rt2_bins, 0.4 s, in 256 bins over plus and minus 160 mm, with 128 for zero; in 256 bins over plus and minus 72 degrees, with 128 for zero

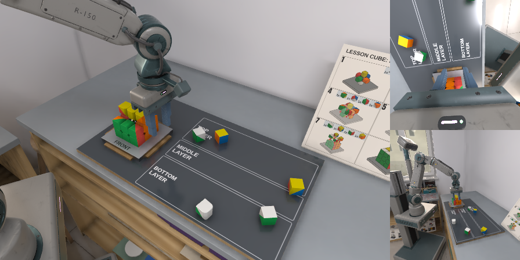R 457 113 913, 1 0 -100, -88 -48 -1, 39. Camera 325 -404 1351, 31 70 -65, 92 -40 1

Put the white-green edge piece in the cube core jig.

0 142 40 108 128 128 121 166
